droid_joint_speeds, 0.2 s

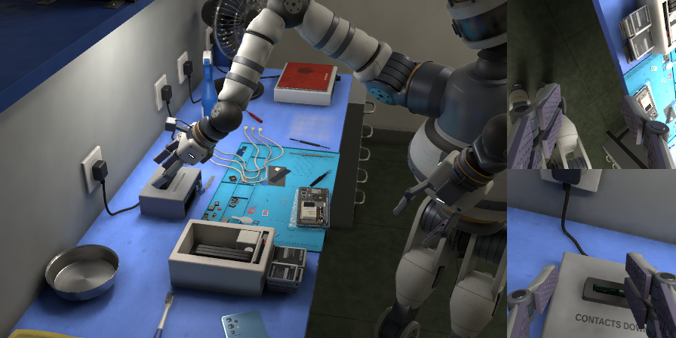R joints 152 38 -10 102 64 40 111, 425 -565 873, 35 -62 -70, -77 -61 16, 66. L joints 157 27 42 118 -27 -38 49, 329 36 970, 5 -47 -88, 7 -88 47, 60. Torso joints 437. Camera 1120 366 1576, -63 -58 -52, -67 74 -1

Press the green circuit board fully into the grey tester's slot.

[-0.04, 0.02, 0.01, 0.00, -0.07, 0.01, 0.06, 0.45, 0.00, -0.01, 0.00, -0.01, 0.00, 0.00, 0.00, 0.50, 0.000]
